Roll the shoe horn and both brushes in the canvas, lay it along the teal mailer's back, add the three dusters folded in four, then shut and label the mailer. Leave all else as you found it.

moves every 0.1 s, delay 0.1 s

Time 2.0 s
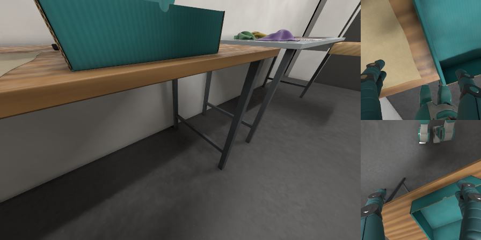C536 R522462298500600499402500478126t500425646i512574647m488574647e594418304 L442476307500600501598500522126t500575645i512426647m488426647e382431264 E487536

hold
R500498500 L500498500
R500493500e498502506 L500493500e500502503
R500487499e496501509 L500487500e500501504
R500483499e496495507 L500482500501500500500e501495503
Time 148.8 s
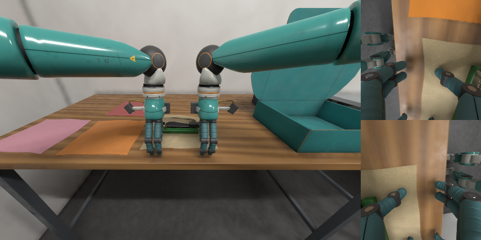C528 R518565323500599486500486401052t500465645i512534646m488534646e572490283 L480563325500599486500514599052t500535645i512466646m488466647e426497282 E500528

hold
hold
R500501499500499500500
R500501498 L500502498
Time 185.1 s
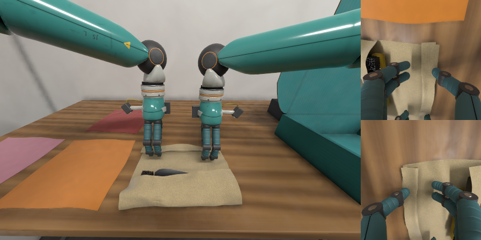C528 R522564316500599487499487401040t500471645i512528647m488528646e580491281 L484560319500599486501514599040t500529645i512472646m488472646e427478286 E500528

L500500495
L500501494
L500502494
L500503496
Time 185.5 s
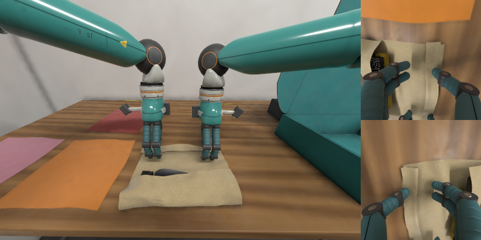C528 R522564316500599487499487401040t500471645i512528647m488528646e580491281 L484560317500599486501514599040t500529645i512472646m488472646e426478285 E500528

L500504498
L500505499
L500505500
L500503501
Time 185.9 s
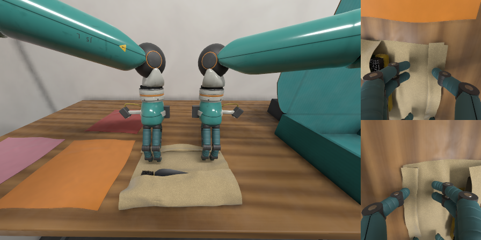C528 R522564316500599487499487401040t500471645i512528647m488528646e580491281 L484562316500599486501514599040t500529645i512472646m488472646e426479285 E500528

L500501503
L500501505
L500501507
L500501507
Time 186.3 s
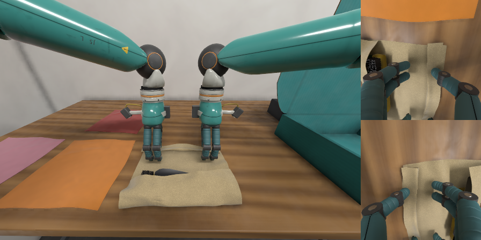C528 R522564316500599487499487401040t500471645i512528647m488528646e580491281 L484562318500599486501514599038t500527645i512472646m488472646e427479285 E500528

L500500506
L500500505
L500501505t500503501
hold
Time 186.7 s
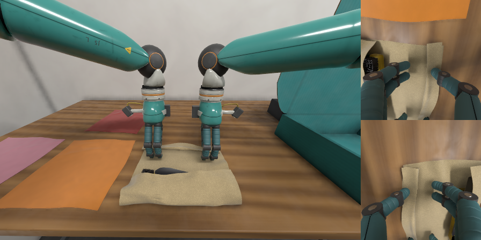C528 R522564316500599487499487401040t500471645i512528647m488528646e580491281 L484562321500599486501514599038t500527645i512472646m488472646e428480286 E500528

L500501502
Lt500503501
L500501501t500504501
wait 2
L500500501t500504501
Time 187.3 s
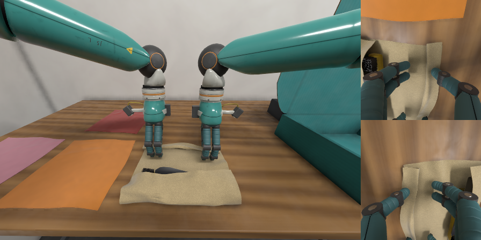C528 R522564316500599487499487401040t500471645i512528647m488528646e580491281 L484562321500599486501514599039t500529646i512472646m488472646e429480286 E500528

hold
R500500502 L500500502
R500500503 L500500503
R500500504 L500501504
R500500505 L500501504
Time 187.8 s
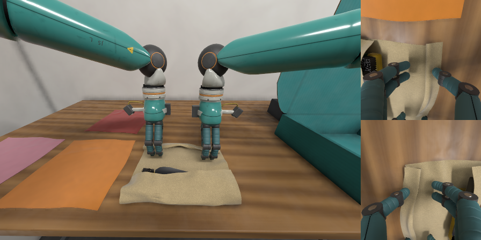C528 R522564317500599487499487401040t500471645i512528647m488528646e580491281 L484562322500599486501514599041t500530646i512472646m488472646e429480286 E500528

R500500504 L500501504
R499500504 L500501505
R499500505 L500501505t500501500
R500500505 L500501505
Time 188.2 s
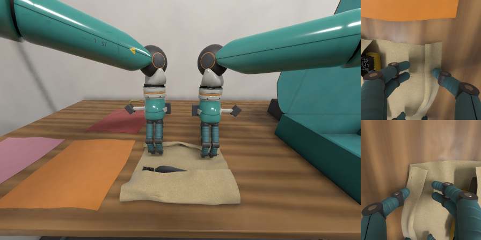C528 R522564319500599487499487401040t500471645i512528647m488528646e578491282 L484562324500599486501514599041t500530646i512472646m488472646e431480286 E500528

R500501505 L500501504
R500501505 L499501504
R500500504 L499501505
R500500504 L500501505
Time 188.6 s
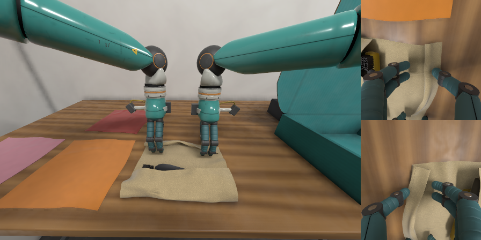C528 R522564321500599487499487401040t500471645i512528647m488528646e577491282 L484562326500599486501514599040t500529646i512472646m488472646e432481286 E500528

R500501504 L501501504
R500501504 L501501503
L500501502
Lt500502500
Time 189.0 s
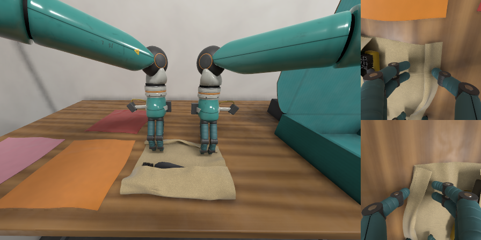C528 R522564323500599487499487401040t500471645i512528647m488528646e575491282 L484562328500599486501514599040t500529645i512472646m488472646e433481286 E500528

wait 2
R500499501t500505500i500495500m500496500 L500500501500501500500t500496500i500504500m500508500
R500498501501501500500 L500499501501501500500m500510500
R500497501501502500500i500495500m500496500 L500498501502502500500m500505500
R500496501502502500500t500504500i500495500m500496500 L500496501502503500500t500496500i500504500m500505500
